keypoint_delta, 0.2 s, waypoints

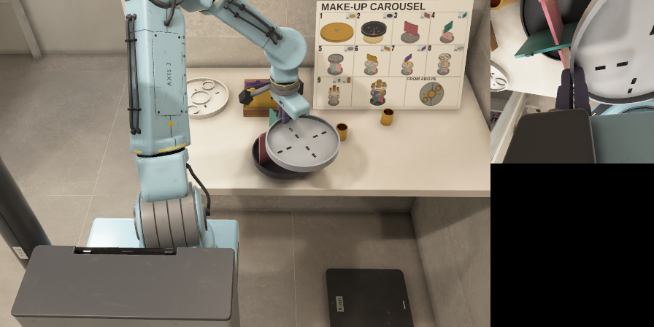R 70 819 876, 2 100 -1, 48 -2 -88, 3. Camera 996, -2 75 66, 100 3 0

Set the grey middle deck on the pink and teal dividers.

R493500524502500496498500504
